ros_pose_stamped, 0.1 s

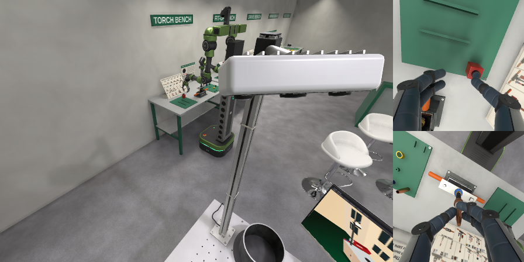R 422 -106 1093, 0 0 -100, -56 83 0, 3, tips 0 -11 146, 12 5 146, -12 12 148. L 508 163 913, -1 -1 -100, 99 14 -1, 47, tips 0 32 146, 12 -32 146, -12 -31 146. Base. Camera -1061 1830 1866, 51 -62 -59, -77 -64 1
right_pose: {position: {x: 0.4224, y: -0.1056, z: 1.0930}, orientation: {x: -0.290, y: 0.957, z: 0.002, w: 0.001}}
right_gripper: {position: 0.0025}
right_thumb: {thumb_x: 0.0000, thumb_y: -0.0113, thumb_z: 0.1456}
right_index: {index_x: 0.0115, index_y: 0.0046, index_z: 0.1460}
right_middle: {middle_x: -0.0115, middle_y: 0.0119, middle_z: 0.1477}
left_pose: {position: {x: 0.5083, y: 0.1625, z: 0.9129}, orientation: {x: -0.657, y: -0.754, z: 0.004, w: 0.000}}
left_gripper: {position: 0.0468}
left_thumb: {thumb_x: 0.0000, thumb_y: 0.0324, thumb_z: 0.1455}
left_index: {index_x: 0.0115, index_y: -0.0315, index_z: 0.1465}
left_middle: {middle_x: -0.0115, middle_y: -0.0315, middle_z: 0.1461}
base: {forward: 0.0000, left: 0.0000, turn_left: 0.000}

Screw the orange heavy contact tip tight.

right_pose: {position: {x: 0.4248, y: -0.1072, z: 1.0929}, orientation: {x: -0.529, y: 0.849, z: 0.002, w: -0.001}}
right_gripper: {position: 0.0123}
right_thumb: {thumb_x: 0.0000, thumb_y: -0.0174, thumb_z: 0.1461}
right_index: {index_x: 0.0115, index_y: 0.0116, index_z: 0.1463}
right_middle: {middle_x: -0.0115, middle_y: 0.0159, middle_z: 0.1477}
left_pose: {position: {x: 0.5084, y: 0.1630, z: 0.9127}, orientation: {x: -0.657, y: -0.754, z: 0.004, w: 0.000}}
left_gripper: {position: 0.0467}
left_thumb: {thumb_x: 0.0000, thumb_y: 0.0321, thumb_z: 0.1448}
left_index: {index_x: 0.0115, index_y: -0.0313, index_z: 0.1465}
left_middle: {middle_x: -0.0115, middle_y: -0.0313, middle_z: 0.1461}
base: {forward: -0.0001, left: -0.0001, turn_left: 0.000}
